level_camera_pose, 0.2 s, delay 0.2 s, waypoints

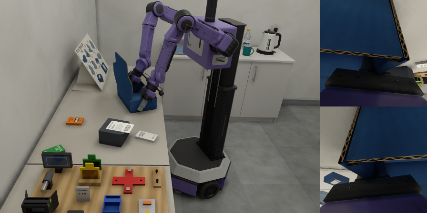R -176 768 1619, -51 85 -14, 41 10 -90, 20. L -75 768 1395, -46 84 -28, 41 -7 -91, 16. Base. Camera 793, 3 47 88, 100 -6 0
R456692655449585486541510410020 L481692599454584472541493409016 B500500500

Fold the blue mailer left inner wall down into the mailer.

R455692654448584486541510409020 L480693598453584472541492409012
